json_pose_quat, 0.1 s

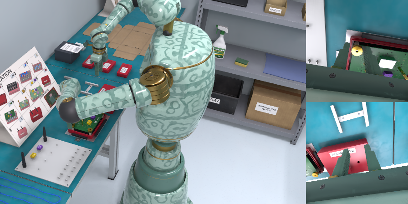R 413 -250 130, 0 -1 -100, -13 -99 1, 32. L 437 96 47, 0 0 -100, -18 -98 0, 32. Base. Camera -62 1337 1226, 8 -79 -61, -98 -18 10
{"right": {"position": [0.413, -0.250, 0.130], "rotation": [0.004, 0.998, -0.065, 0.002], "gripper": 0.032}, "left": {"position": [0.437, 0.096, 0.047], "rotation": [0.001, 0.996, -0.088, 0.000], "gripper": 0.032}, "base": [0.000, 0.000, 0.000]}

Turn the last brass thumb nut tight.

{"left": {"position": [0.437, 0.097, 0.047], "rotation": [0.001, 0.986, 0.164, 0.000]}}
